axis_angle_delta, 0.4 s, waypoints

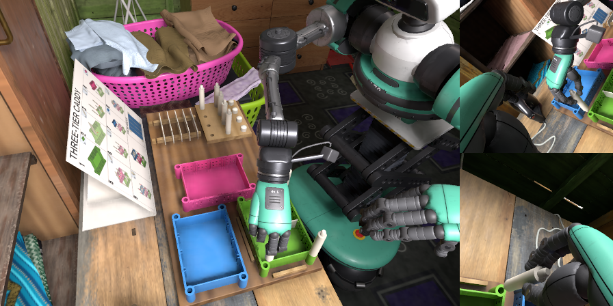R 621 218 177, 2 2 -100, 50 87 3, 11, tips 15 33 124, 24 59 125, 6 58 125, -11 43 56, -22 41 51. L 519 364 360, 17 -18 -97, -67 70 -25, 96, tips 15 12 123, 21 -106 124, 4 -106 125, -12 -107 122, -28 -104 102. Base. Camera 863 449 752, -34 -61 -72, -89 45 4

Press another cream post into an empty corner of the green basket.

right position: 0.2 0.0 -2.4; rotation: -0.99 0.12 -0.02 0.8; gripper: 0.0; thumb: 0.1 1.3 -0.4; index: -0.2 -0.9 -0.3; middle: 0.0 -0.6 -0.2; ring: 0.0 0.0 0.0; little: 0.1 -0.1 0.0
left position: 0.0 0.0 0.0
base: 0.0 0.0 0.0
